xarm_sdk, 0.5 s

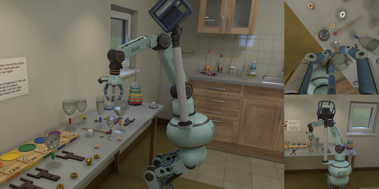R 276 419 237, 8 -3 -100, 48 -87 6, 37, tips 0 -8 147, 25 14 147, -37 22 147. Base. Camera -361 1622 611, 34 -91 -24, -93 -36 4
arm.set_servo_cartesian([276.0, 418.6, 237.1, 176.3, -3.2, 29.0])
arm.set_gripper_position(222)
arm.move_thumb(0.0, -8.2, 146.8)
arm.move_index(24.8, 14.1, 146.5)
arm.move_middle(-37.1, 21.5, 147.1)
base.move(0.0, 0.0, 0.0)

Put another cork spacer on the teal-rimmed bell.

arm.set_servo_cartesian([271.5, 526.5, 187.6, 176.7, -3.0, 30.5])
arm.move_index(25.0, 14.2, 147.0)
arm.move_middle(-37.3, 21.7, 147.1)
base.move(0.0, 0.2, 0.0)
